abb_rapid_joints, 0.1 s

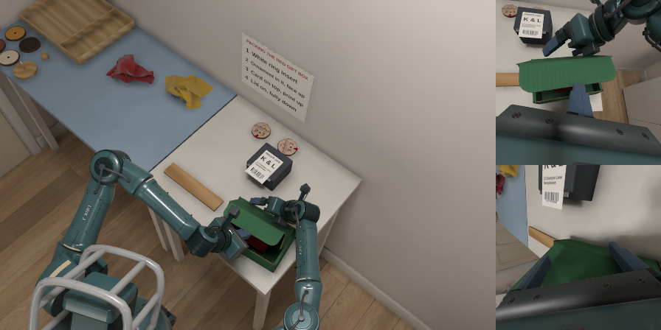R joints 95 16 -97 55 -51 64 6, 604 5 895, 3 63 -77, 41 -71 -57, 110. L joints 125 16 -103 113 -103 72 90, 459 -26 993, 65 -13 -75, -20 -98 -1, 0. Torso joints 266. Base. Camera 60 -347 2215, 40 33 -85, 66 -76 2
T_ROB_R: MoveAbsJ [94.8,16.5,-97.0,55.5,-50.9,63.7,6.5], vmax, fine, tool0;
T_ROB_R: g_MoveTo 109.6;
T_ROB_L: MoveAbsJ [124.6,15.9,-102.8,112.5,-102.5,71.6,89.6], vmax, fine, tool0;
T_ROB_L: g_MoveTo 0.0;
Set_torso [265.9];
Set_base [0.0,0.0,0.0];

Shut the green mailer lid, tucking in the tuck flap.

T_ROB_R: MoveAbsJ [94.8,17.0,-97.5,57.7,-51.5,61.5,8.3], vmax, fine, tool0;
T_ROB_R: g_MoveTo 110.0;
T_ROB_L: MoveAbsJ [122.7,14.2,-104.4,114.2,-106.2,71.6,94.9], vmax, fine, tool0;
Set_base [0.2,0.1,0.0];
